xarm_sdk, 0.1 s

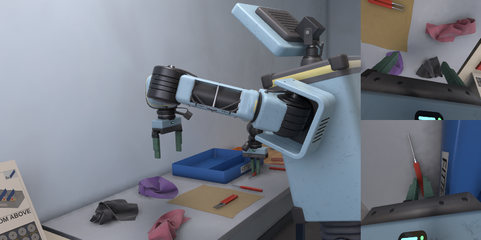R 443 -386 15, 0 0 -100, 99 13 0, 13. L 491 197 231, 0 0 -100, 0 100 0, 110. Base. Camera -379 1241 534, 61 -78 -14, -79 -61 -5
right.set_servo_cartesian([442.6, -385.8, 15.3, -180.0, 0.0, 97.2])
right.set_gripper_position(98)
left.set_servo_cartesian([491.3, 197.2, 230.9, -180.0, 0.0, -179.9])
left.set_gripper_position(850)
base.move(0.0, 0.0, 0.0)

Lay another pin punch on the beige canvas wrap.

right.set_servo_cartesian([441.6, -383.7, 25.3, -179.9, 0.0, 97.2])
right.set_gripper_position(0)
left.set_servo_cartesian([491.5, 197.4, 231.2, -180.0, 0.0, -179.9])
base.move(-0.2, -0.1, 0.0)
